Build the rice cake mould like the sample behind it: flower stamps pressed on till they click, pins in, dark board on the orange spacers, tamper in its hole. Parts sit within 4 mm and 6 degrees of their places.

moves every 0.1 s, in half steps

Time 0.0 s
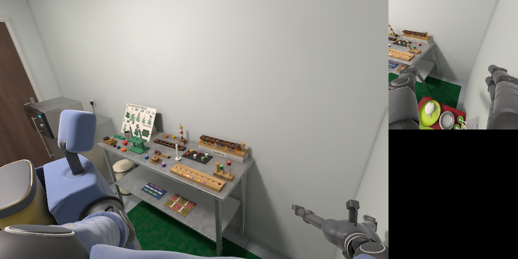C525 R587629355529549582594504465152t500408677i515590678m485590678e452547272

R496500500
R496498500
R498492500e504500494
R498484502e506492496
R496478502e506484496
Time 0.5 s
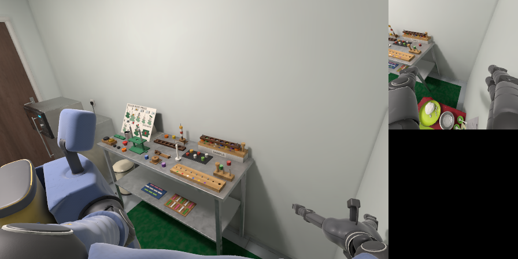C525 R587627355529549582594504465152t500408677i515590678m485590678e452546272

R496474502e504478494
R496466500e504472494
R496460500e506466494
R496456500e504462496
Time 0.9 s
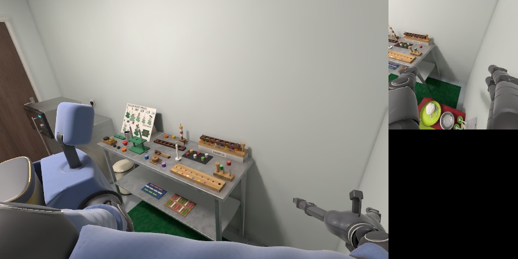C525 R586620355529549582593504465152t500408677i515590678m485590678e451539272

R498450500e502462496
R498446500e500464496
R496450502e502466494
R496458502e504466494
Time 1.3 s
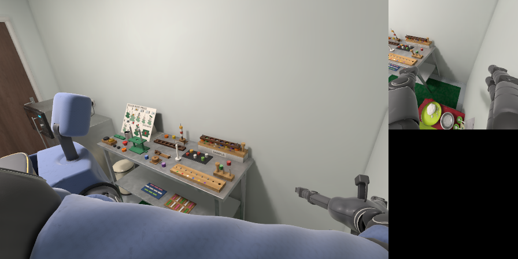C525 R587610355529549582593504465152t500408677i515590678m485590678e451530272

R496460502e506466494
R498460500e506466494
R496458500e504464494
R496456500e504464494
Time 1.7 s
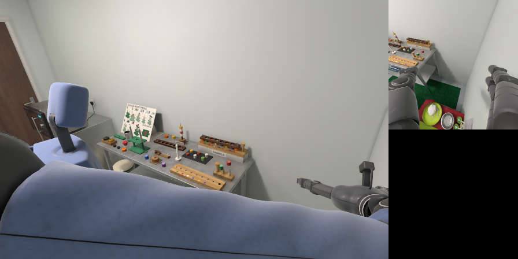C525 R587601355529549582593504465152t500408677i515590678m485590678e451521272

R496456502e504464494
R496456502e506464494
R496456500e504464494
R496456500e504464494
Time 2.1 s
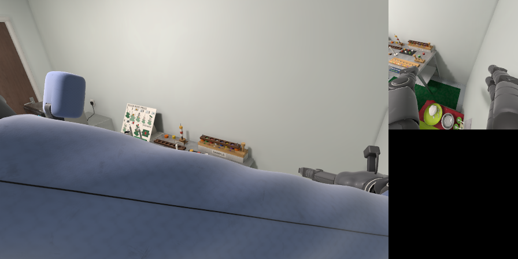C525 R587593355529549582594504465152t500408677i515590678m485590678e451512272

R496458500e506464494
R496456502e506462494
R496456502e506462494
R496454502e506462494
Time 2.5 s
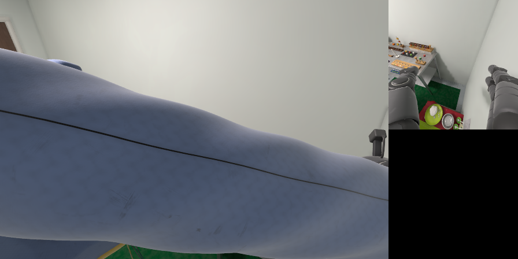C525 R587583355529549582594504465152t500408677i515590678m485590678e451503272

R496456500e506462494
R496454500e506462494
R496456500e506462494
R496454502e506462494
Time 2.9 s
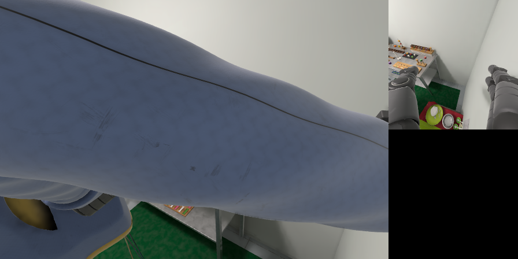C525 R587573355529549582594504465152t500408677i515590678m485590678e451493272

R496452502e506462494
R496454502e506462494
R496454500e506462494
R496456500e506464494
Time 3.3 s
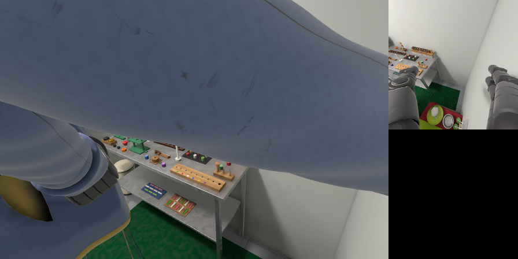C525 R587565355529549582594504465152t500408677i515590678m485590678e451483272

R496454500e506464494
R496454502e506462494
R496454502e506462494
R496454502e506462494
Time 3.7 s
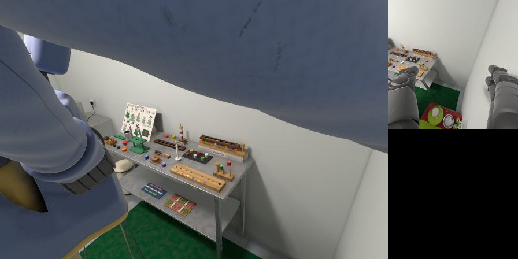C525 R587554355529549582594504465152t500408677i515590678m485590678e451474272

R496456500e506464494
R496456500e506464494
R496456500e506464494
R496456502e506464494
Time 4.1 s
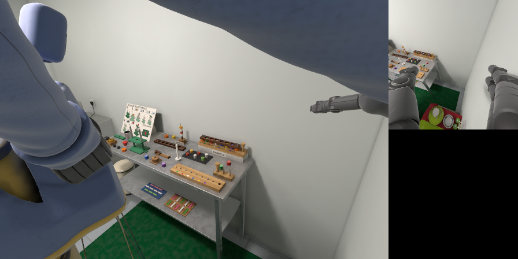C525 R587545355529549582594504465152t500408677i515590678m485590678e451465272

R496456502e506464494
R496456502e506464494
R496456500e506464494
R496460500e506466494
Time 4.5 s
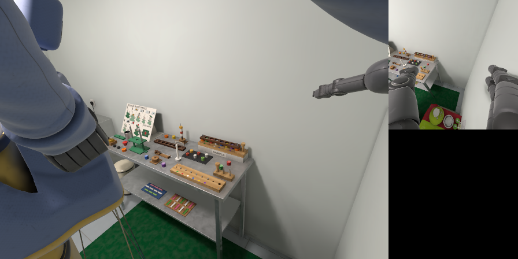C525 R587536355529549582594504465152t500408677i515590678m485590678e451455272

R496464502e509468493
R496472502e511472493
R496478500e508480495
R494486500e506492494
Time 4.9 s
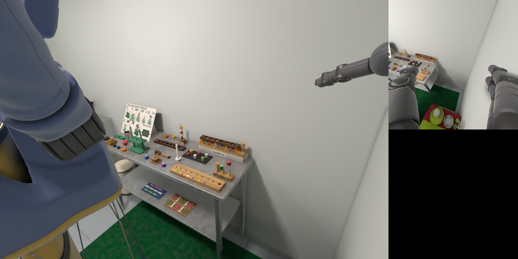C525 R587530355529549582593504465152t500408677i515590678m485590678e452448272

hold
hold
R496498502
hold
hold
